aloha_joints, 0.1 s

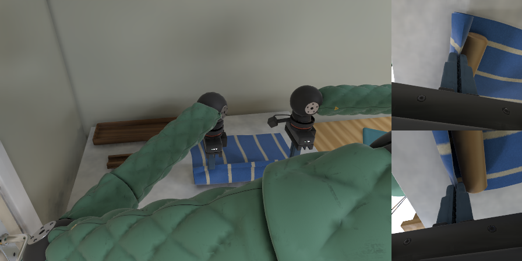R joints 60 28 -83 112 -118 93 -1, 618 30 88, 0 0 -100, 99 -13 0, 2. L joints 36 53 -50 115 60 -96 -48, 653 297 87, 0 0 -100, 99 -13 0, 2. Torso joints 846. Base. Camera -28 496 714, 80 -18 -57, -23 -97 -2
[0.628, 0.917, -0.869, 2.009, 1.048, -1.673, -0.833, 0.02, 1.050, 0.483, -1.446, 1.950, -2.053, 1.623, -0.015, 0.02, 0.846, 0.000, 0.000, 0.000]

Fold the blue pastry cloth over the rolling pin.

[0.674, 0.859, -0.883, 1.912, 1.034, -1.680, -0.876, 0.04, 1.066, 0.475, -1.438, 1.864, -2.042, 1.597, -0.087, 0.03, 0.846, 0.000, 0.000, 0.000]
